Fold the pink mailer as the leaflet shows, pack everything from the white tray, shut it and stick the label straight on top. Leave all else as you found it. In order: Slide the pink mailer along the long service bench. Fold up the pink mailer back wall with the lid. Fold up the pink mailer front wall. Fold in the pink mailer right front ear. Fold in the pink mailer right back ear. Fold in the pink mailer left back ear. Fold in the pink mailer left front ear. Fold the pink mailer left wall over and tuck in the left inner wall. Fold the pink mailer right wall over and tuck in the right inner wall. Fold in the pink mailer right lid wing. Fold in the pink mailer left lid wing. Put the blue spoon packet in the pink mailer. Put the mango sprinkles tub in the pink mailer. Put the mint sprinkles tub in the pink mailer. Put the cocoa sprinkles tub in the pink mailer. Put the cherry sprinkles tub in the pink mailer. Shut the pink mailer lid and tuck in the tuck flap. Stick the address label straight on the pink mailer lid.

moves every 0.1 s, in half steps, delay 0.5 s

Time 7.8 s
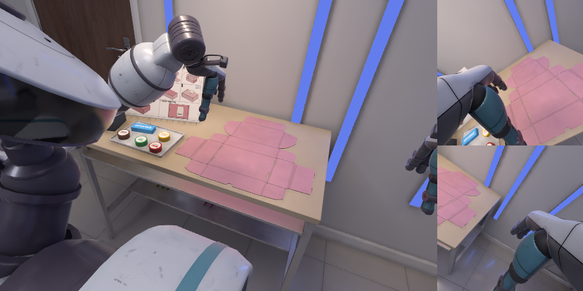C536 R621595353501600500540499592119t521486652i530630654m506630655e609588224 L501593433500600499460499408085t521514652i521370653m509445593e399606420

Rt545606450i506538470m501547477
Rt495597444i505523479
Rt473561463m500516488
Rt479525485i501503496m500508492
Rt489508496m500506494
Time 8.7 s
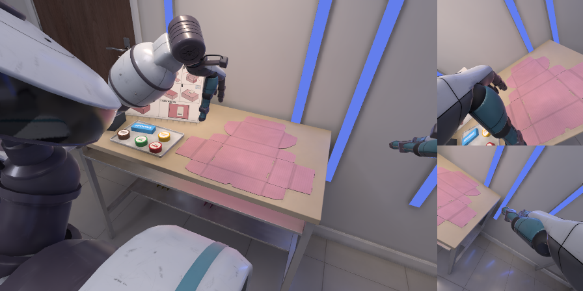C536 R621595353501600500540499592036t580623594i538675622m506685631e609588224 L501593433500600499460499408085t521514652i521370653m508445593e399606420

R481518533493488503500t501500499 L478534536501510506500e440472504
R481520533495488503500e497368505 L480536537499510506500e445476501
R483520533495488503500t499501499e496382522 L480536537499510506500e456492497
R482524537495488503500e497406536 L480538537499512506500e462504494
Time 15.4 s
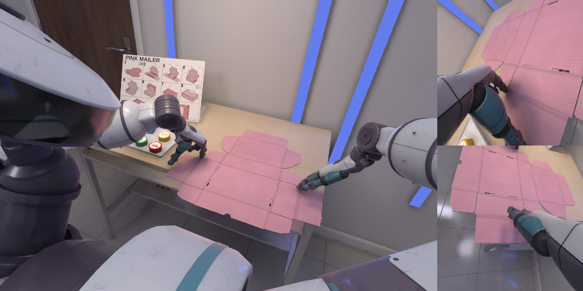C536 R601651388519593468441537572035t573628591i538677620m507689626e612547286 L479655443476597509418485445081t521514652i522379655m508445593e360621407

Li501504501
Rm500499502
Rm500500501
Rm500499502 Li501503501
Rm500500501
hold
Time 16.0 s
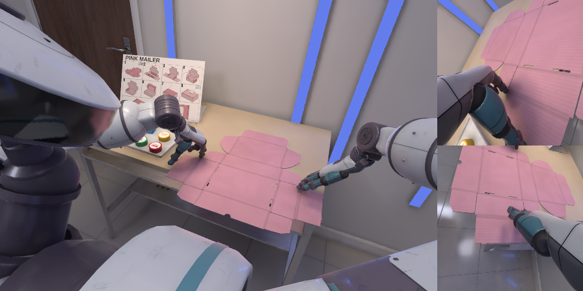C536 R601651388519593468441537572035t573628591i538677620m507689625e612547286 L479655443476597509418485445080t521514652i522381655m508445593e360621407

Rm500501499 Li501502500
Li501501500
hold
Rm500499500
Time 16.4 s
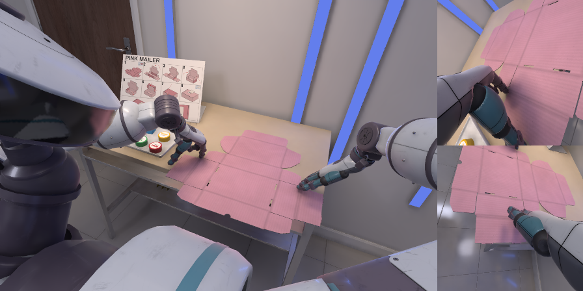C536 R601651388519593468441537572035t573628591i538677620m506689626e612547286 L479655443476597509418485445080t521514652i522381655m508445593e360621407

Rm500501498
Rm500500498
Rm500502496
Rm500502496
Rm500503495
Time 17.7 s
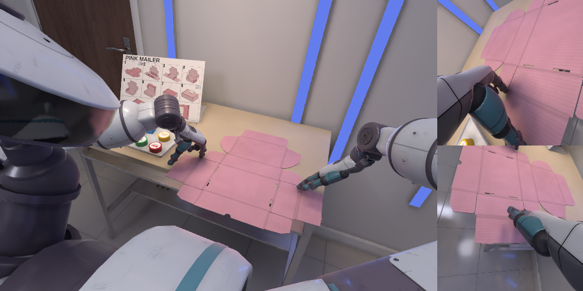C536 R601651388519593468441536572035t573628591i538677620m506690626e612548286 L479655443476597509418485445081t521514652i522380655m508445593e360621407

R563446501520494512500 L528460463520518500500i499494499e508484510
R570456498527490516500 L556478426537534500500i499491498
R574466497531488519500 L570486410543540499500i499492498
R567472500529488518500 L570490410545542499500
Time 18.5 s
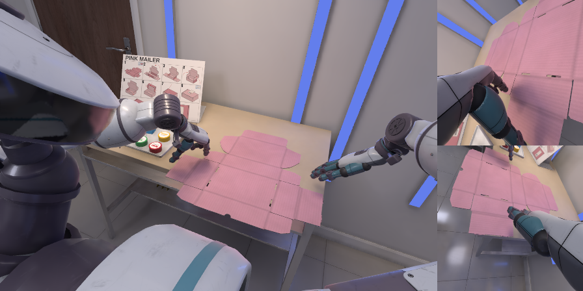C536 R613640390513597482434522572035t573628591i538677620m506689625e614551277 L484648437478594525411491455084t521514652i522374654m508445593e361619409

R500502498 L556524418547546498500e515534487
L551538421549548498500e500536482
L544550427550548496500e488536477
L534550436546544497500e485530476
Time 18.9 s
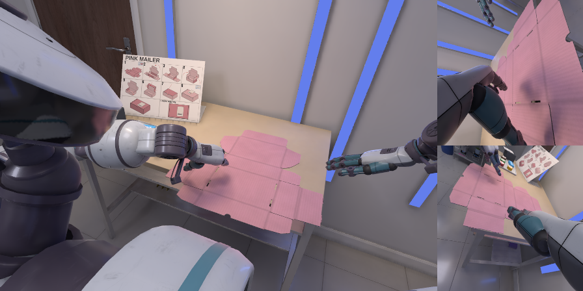C536 R622636390505600495429506570035t573628591i538677620m506689625e615556272 L499645419492579560401503483085t521514652i522371653m508445593e369623409

L518534463527526497500e487518485
L506514489
L500504502500502500500
hold
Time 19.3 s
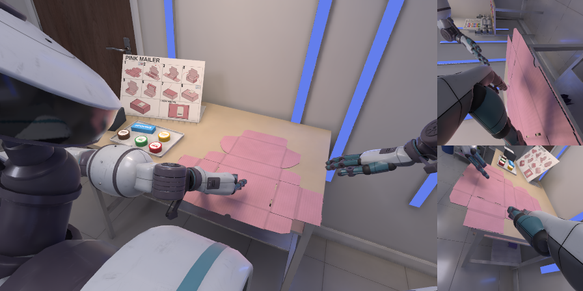C536 R622636390505600495429507570035t573628591i538677620m506689625e615556272 L513648402518553583402504518085t521514652i522371653m508445593e373630407

hold
hold
R498500500
hold
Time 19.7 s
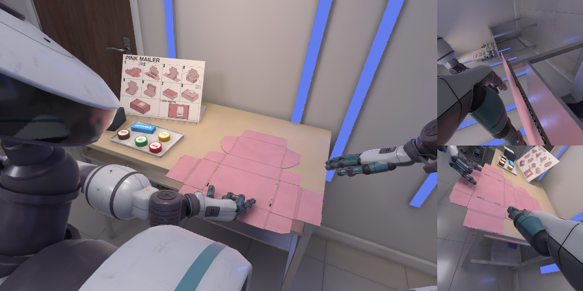C536 R622636390505600495429507570035t573628591i538677620m506689625e615556272 L518654394536534587408500538085t521514652i522371653m508445593e372635404

R498500500 L500500498
hold
hold
hold
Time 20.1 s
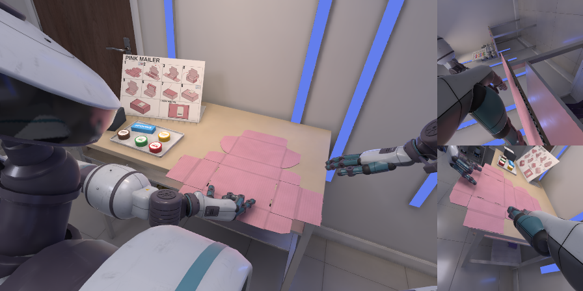C536 R622636390505600495429507570035t573628591i538677620m506689625e615556272 L518654394536534587408500538085t521514652i522371653m508445593e371634404

hold
R502500498
R505498497500502500500
R507496495500504500500
R509494494500504500500
R514494491500504500500
R517492489500506498500e499490485
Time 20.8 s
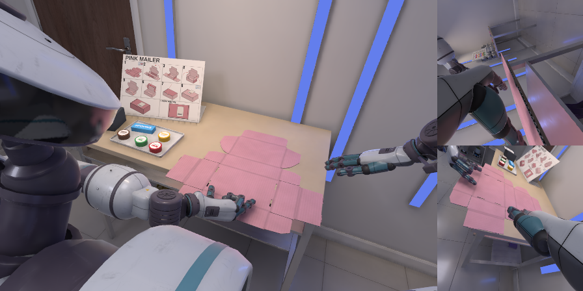C536 R622636390505600495429507570035t573628591i538677620m506689625e615556271 L518654394536534587408500538085t521514652i522371653m508445593e371634404

R517492487500508498500e499490484
R520490484500508500500e500494482
R524490483502510500500e500494480 L500500500
R526490481502510500500e499490477
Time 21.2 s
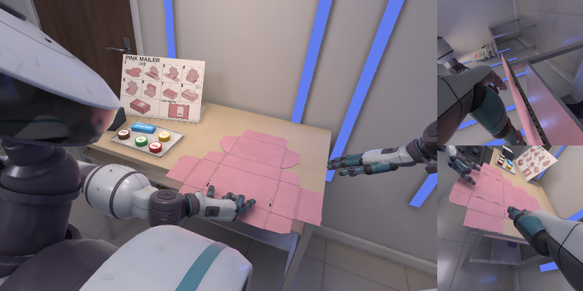C536 R623636389505600495431507572035t573628591i538677620m506689625e615556270 L518654394536534587408500538085t521514652i522371653m508445593e371634404

R527488479502512500500
R528488475502512498500
R528488473502514498500e499494467
R530488472502514500500e498494469
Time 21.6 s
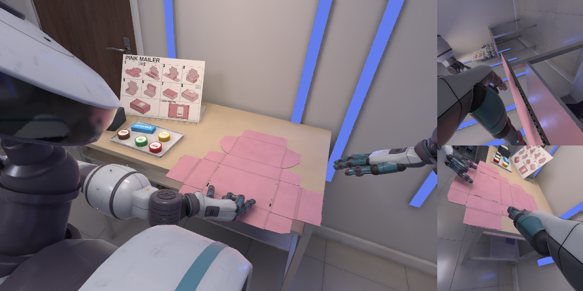C536 R627634387505600495434507575035t573628591i538677620m506689625e615554267 L518654394536534587408500538085t521514652i522371653m508445593e371634404

R530488472502514502500e497496467
R531490470502516502500e497498465
R531490470504516501500e496502458
R531492468504516503500e495504456
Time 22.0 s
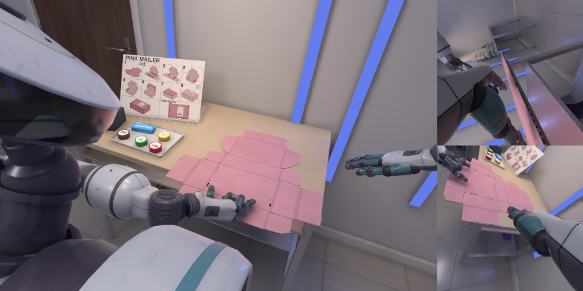C536 R633631382505600497441506581035t573628591i538677620m506689625e615553261 L518654394536534587408500538085t521514652i522371653m508445593e371634404

R530496465504518503500e496506460
R529494467505518505500e494506458
R527498467505518505500e496512460
R527500467505518505500e494514458
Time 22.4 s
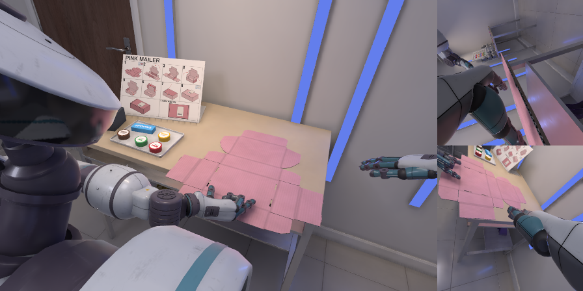C536 R639629376503600498451504587035t573628591i538677620m506689625e615553253 L518654394536534587408500539085t521514652i522371653m508445593e371634404

R525504466505518505500e493518456
R521504470507520508500e496522462
R518508473506518509500e494526462
R516510475506516509500e493528464
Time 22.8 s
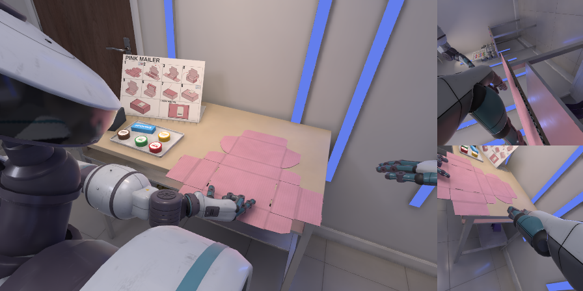C536 R646627369501600501462499593035t573628591i538677620m506689625e614554245 L518654394536534587408500539085t521514652i522371653m508445593e371634404

R513510476506516509500e493534464
R509510477506514509500e492534468
R506512479506512509500e492538470 L500500500
R502510482506510509500e493542476
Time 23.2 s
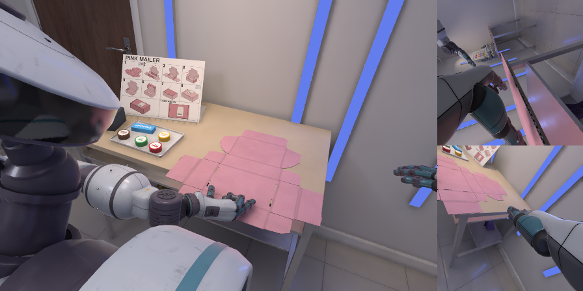C536 R651628362497600506476493597035t573628591i538677620m506689625e613558236 L518654394536534587408500539085t521514652i522371653m508445593e371634404

R499510484504506509500
R497510485505502507500
R497512485505498507500e495546487 Le500500502
R497512487503496507500e495548493
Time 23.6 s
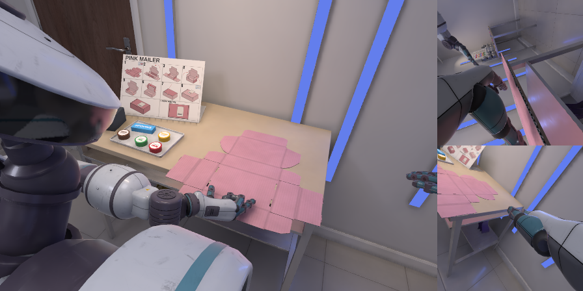C536 R654630357490599511488487599035t573628591i538677620m506689625e612565228 L518654394536534587408500538085t521514652i522371653m508445593e371634404

R496514489503494507500e495552495
R494520489501492504500e498550502
R496524491500490502500e497546505
R496526497500490500500e498548512
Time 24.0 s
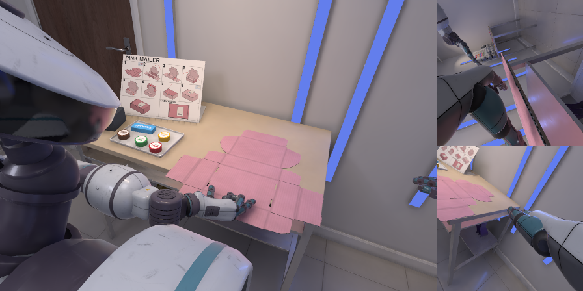C536 R653632354485597516494483598035t573628591i538677620m506689625e610573223 L518654394536534587408500538085t521514652i522371653m508445593e371634404

R496532501498490500500e499544516
R495536503498488500500e499548522
R494534509498488500500e499544524
R491534512498488498500e502538529
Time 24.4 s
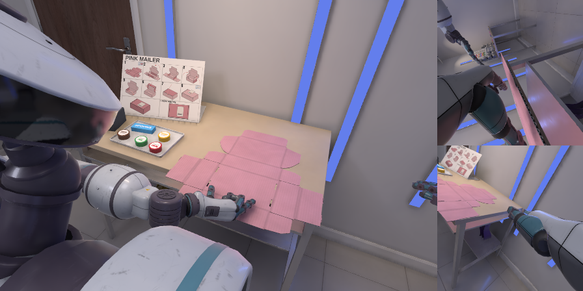C536 R653635351480596517491481598035t573628591i538677620m506689625e609584222 L518654394536534587408500539085t521514652i522371653m508445593e372634404

R488532518498486498500e500538531
R487532524498486498500e500540537
R486530528498486498500e500538539
R484526529498484498500e502532541
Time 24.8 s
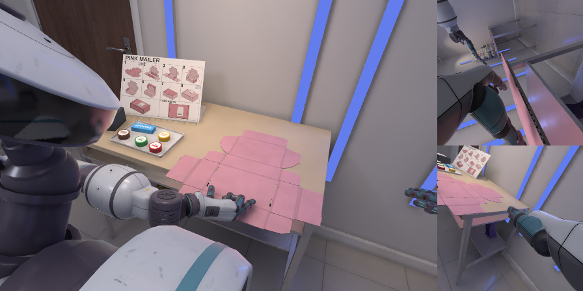C536 R652641351479597515483481597035t573628591i538677620m506689625e609594225 L518654394536534587408500538085t521514652i522371653m508445593e371634404

R481522533498484498500e501526543
R480518537498484498500e501524545
R480516539499484496500e502522547
R479514541499484496500e502520549
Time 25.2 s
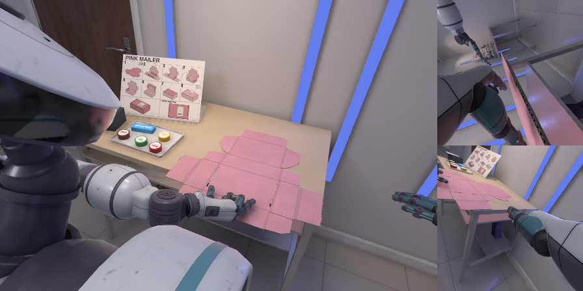C536 R650648354479597512473482595035t573628591i538677620m506689625e609603232 L518654394536534587408500538085t521514652i522371653m508445593e371634404

R479508541499484496500e502516549
R479504543499484496500e502512551
R476502544499484496500e502508551
R478498545499486494500e500506547
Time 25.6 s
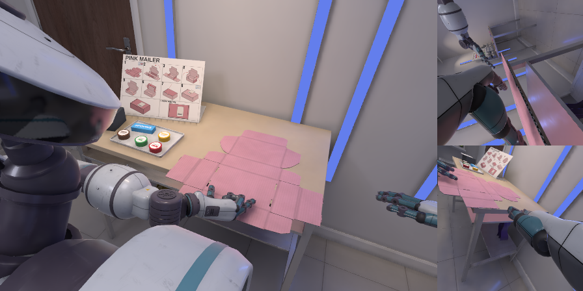C536 R646654361479597509462484591035t573628591i538677620m506689625e609609242 L518654394536534587408500538085t521514652i522371653m508445593e371634404

R478496545499486494500e500506549
R478494545499486494500e500502549
R478492546501488496500e500498547
R480488547501490496500e499498545
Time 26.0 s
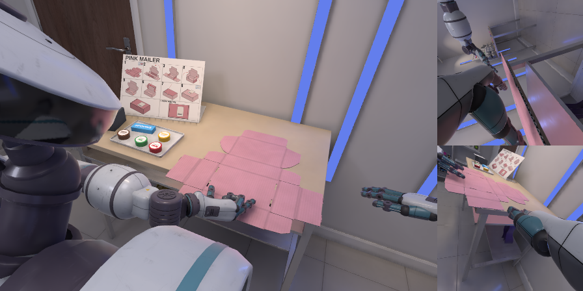C536 R641656370481598505451486586035t573628591i538677620m506689625e609613252 L518654394536534587408500538085t521514652i522371653m508445593e372634404

R480486545501490494500e499498545
R481484543501490494500e500494541
R481484543501492494500e500492539
R481484541501492494500e499492536
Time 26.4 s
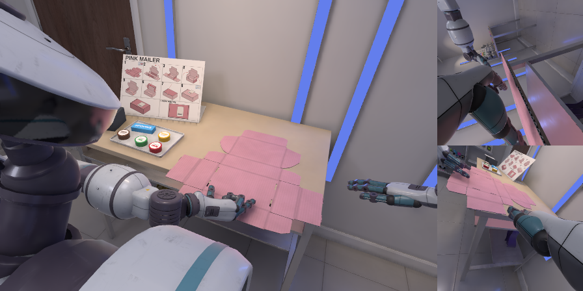C536 R637655379485599503441489580035t573628591i538677620m506689625e609614263 L518654394536534587408500538085t521514652i522371653m508445593e371634404

R482482539501492496500e497492534
R484482536501494496500e497492532
R485484532501496496500e498494528
R486484530503496496500e499492524
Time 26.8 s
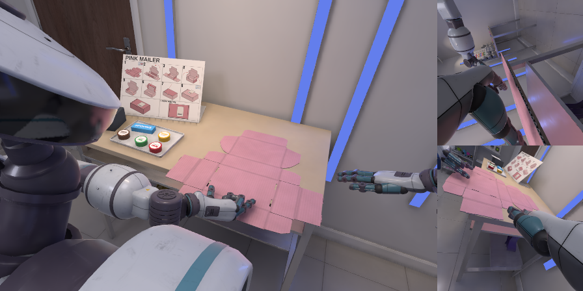C536 R633652389488599502435491575035t573628591i538677620m506689625e609613273 L518654394536534587408500538085t521514652i522371653m508445593e371634404

R488486526503496496500
R491486525503496496500
R490490520501496496500
R490490516
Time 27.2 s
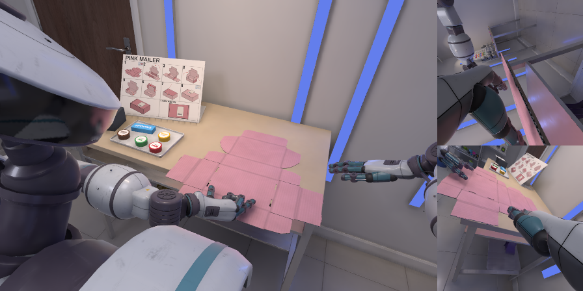C536 R629649397492600502430493571035t573628591i538677620m506689625e609612281 L518654394536534587408500538085t521514652i522371653m508445593e371634404

R493492513500498498500
R496494509
hold
hold
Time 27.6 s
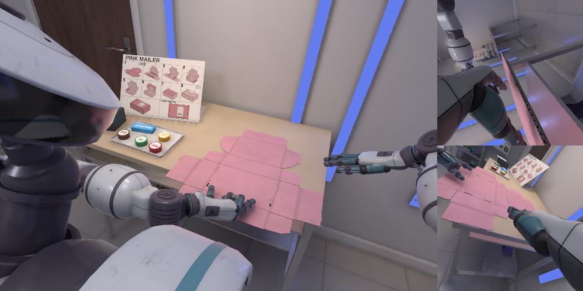C536 R627646403494600503428494569035t573628591i538677620m506689625e608610286 L518654394536534587408500538085t521514652i522371653m508445593e371634404

R501504504e502496502
R505528526504496503500e492504527
R510552549507494508500 L500502500
R511568564508494510500 L500514500
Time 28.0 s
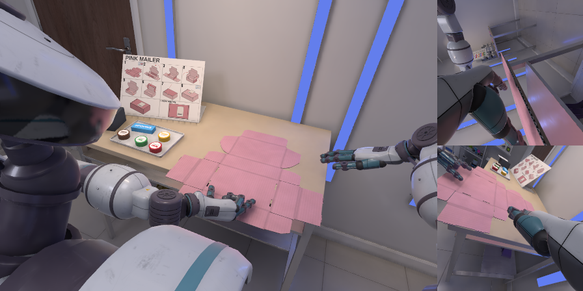C536 R625644406496600503427495568035t573628591i538677620m506689625e608610289 L518654394536534587408500538085t521514652i522371653m508445593e371634404

R513568566510494510500 L500528500
R509566565510494510500 L500534498
R505560562511494508500 L500532498500498500500
R500548549509496508500 L500522500500498500500
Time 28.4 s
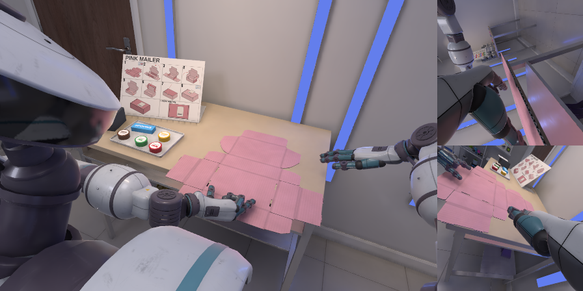C536 R626646408495600504426494567035t573628591i538677620m506689625e607610291 L518654393536534587408500538085t521514652i522371653m508445593e372634404

R499532536507498506500
R500524529505498503500
R499522524505498503500
R497520522504498503500e453442586
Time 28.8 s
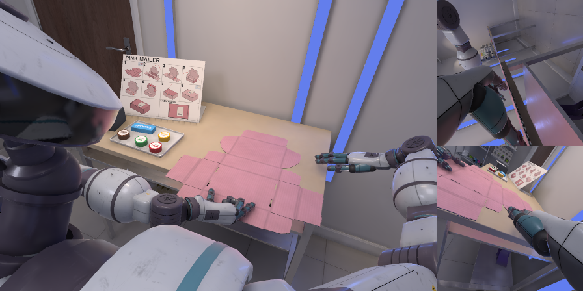C536 R628660422486598510424482563035t573628591i538677620m506689625e599613310 L519659393536534587408500538085t521514652i522371653m508445593e371637402

R498512512e465448570 Lt501500500
R497500505500500500500e484476529
Re499498504 Li501500500
Lt502500500
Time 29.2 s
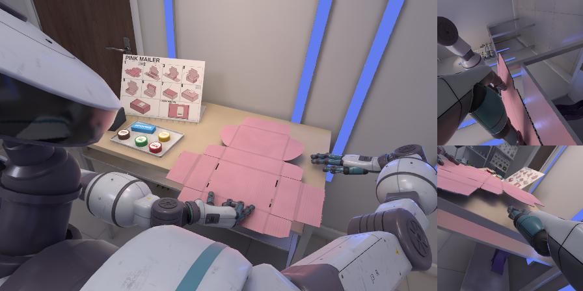C536 R628668431479597516424474559035t573628591i538677620m506689625e591610327 L519661393535534587407500537085t521514652i521371653m508445593e371639401

hold
Li502498499
hold
hold
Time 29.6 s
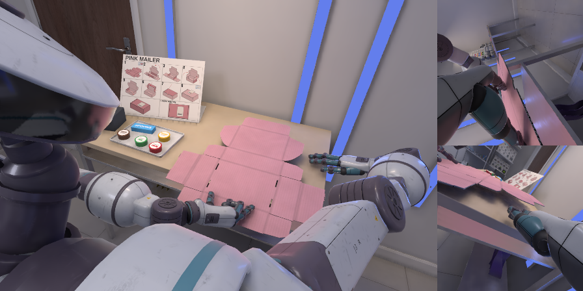C536 R627670434477596518424471558035t573628591i538677620m506689625e584602340 L518661393535534587407500537085t521514652i521370653m508445593e371638401

Li501496499
R500502502e503506495
R488502508 Li501495498
R475502511 L500500500
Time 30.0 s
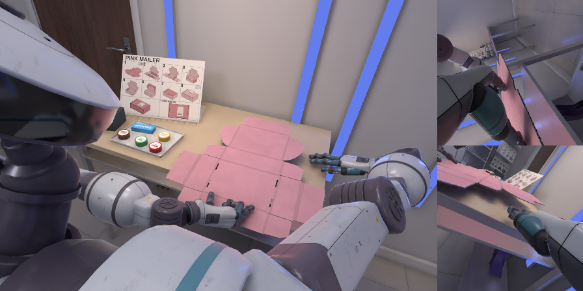C536 R627671434477596517424471558035t573628591i538677620m506689625e584602340 L519661393535534587407500538085t522514652i521372653m508445593e371638401

R467502511
R460500514 Lt500500499
R449502520 Li500495498
R442502525
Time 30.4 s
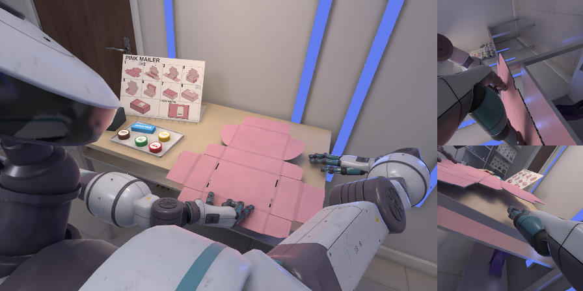C536 R627670434477596517424471558035t573628591i538677620m506689625e585602339 L518661393535534587407500538085t522514652i522371653m508445593e371638401

R439502526 L500502500t502498501i500494498
R451502520 L503490505t503497501
R475502511 L507466514t502494502i501495498
L516454530i501500500e515466526
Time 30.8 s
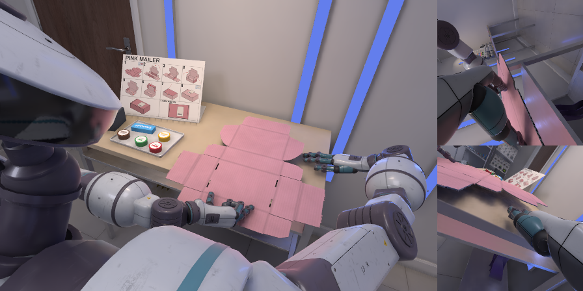C536 R620671437478596517424472558035t573628591i538677620m506689625e588612330 L518661393535534587407500538084t522514652i522373653m508445593e371638401

Rm500499502 L525468546t499502500i500502501e517464528
L531484558t498505499i499501500e516470522
Rm500500501 L534492562e517476518
Rm500501499 L531500558e516482513
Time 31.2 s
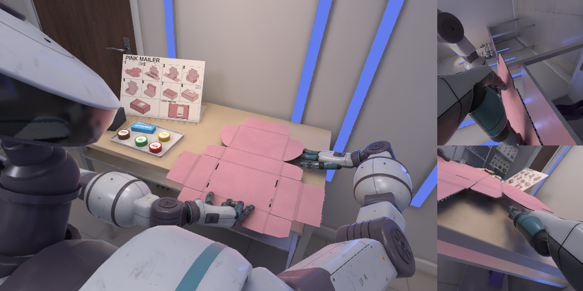C536 R608671442478596517424472558035t573628591i538677620m506689625e588619326 L518660394535534587407500538085t523512652i522368652m508445593e371638401

L525516546
Rm500501498 L518524532
L509526514
L502522502
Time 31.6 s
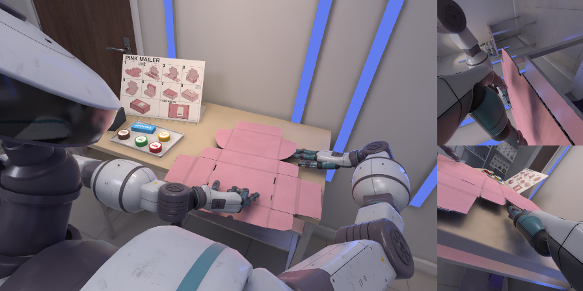C536 R608671442477596517424471558035t573628591i538677620m506689627e588620326 L523654402535534587407500537083t523511652i522371653m508445593e374632406

L498520500
L498518500
L500514500i502499500
Ri500501499 Lt505501500i504500500
